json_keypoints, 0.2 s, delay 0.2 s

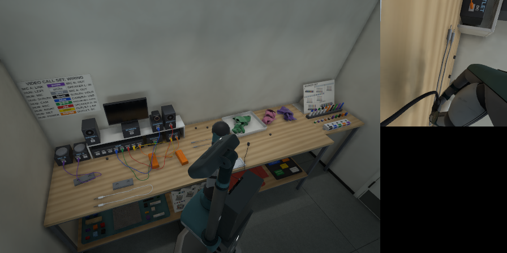R 308 -414 51, -12 -81 -57, 99 -15 0, 9, tips 15 29 124, 15 60 126, 7 44 63. Base. Camera -243 586 1282, 49 -58 -66, -74 -67 3
{"arm": {"points": [323.0, -317.2, 120.1, 294.1, -412.1, 51.1, 322.4, -416.4, 51.2], "thumb": [15.0, 28.5, 124.2], "index": [15.5, 60.0, 125.9], "middle": [6.8, 44.1, 63.5]}, "base": [0.0, 0.0, 0.000]}

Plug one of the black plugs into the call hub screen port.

{"arm": {"points": [360.6, -302.3, 186.9, 342.4, -396.7, 114.3, 362.4, -398.0, 113.7], "thumb": [16.0, 37.5, 122.2], "index": [16.5, 52.0, 122.9], "middle": [6.8, 45.1, 63.5]}}
